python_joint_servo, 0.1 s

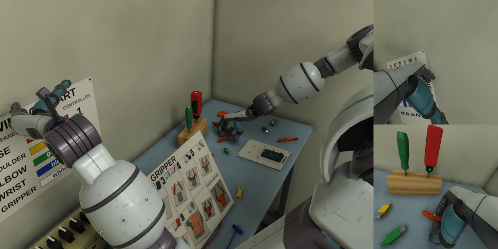R joints 68 75 -101 93 24 -13 94, 606 -507 1, 12 32 -94, 96 -27 4, 15, tips 24 34 133, 26 83 135, 9 54 93. L joints 36 10 10 114 33 -67 98, 781 247 497, 64 -77 9, -72 -55 43, 119, tips 21 14 152, 30 -130 154, 6 -130 154. Torso joints 562. Base. Camera 83 677 868, 45 -72 -52, -85 -53 0
right.servo_j([1.180, 1.308, -1.764, 1.622, 0.421, -0.234, 1.639])
right.gripper.move(0.015)
right.move_thumb(0.024, 0.034, 0.133)
right.move_index(0.026, 0.083, 0.135)
right.move_middle(0.009, 0.054, 0.093)
left.servo_j([0.633, 0.175, 0.172, 1.990, 0.579, -1.173, 1.710])
left.gripper.move(0.119)
left.move_thumb(0.021, 0.014, 0.152)
left.move_index(0.030, -0.130, 0.154)
left.move_middle(0.006, -0.130, 0.154)
torso.move(0.562)
base.move(0.000, 0.000, 0.000)

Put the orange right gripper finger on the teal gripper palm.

right.servo_j([1.175, 1.306, -1.758, 1.619, 0.407, -0.233, 1.651])
right.move_thumb(0.024, 0.033, 0.133)
left.servo_j([0.638, 0.175, 0.171, 1.992, 0.578, -1.175, 1.712])
left.move_thumb(0.021, 0.013, 0.152)
torso.move(0.561)
